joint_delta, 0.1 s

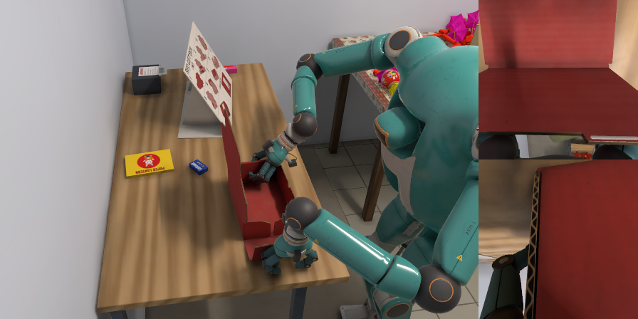R joints 59 51 -67 119 18 -78 -6, 508 -139 24, 68 3 -73, -1 100 2, 5, tips 0 -12 128, 12 10 129, -12 11 130. L joints 44 42 -27 101 59 -98 43, 465 204 4, 4 -16 -99, -100 0 -4, 38, tips 0 28 130, 12 -27 131, -12 -27 131. Torso joints 466. Base. Camera 674 890 915, -10 -78 -62, -99 13 0

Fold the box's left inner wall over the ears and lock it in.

R489496492497469507511495t500509494i500494497m500492496 L496501518503521505495499t500500500i500500500m500500500 B500500500
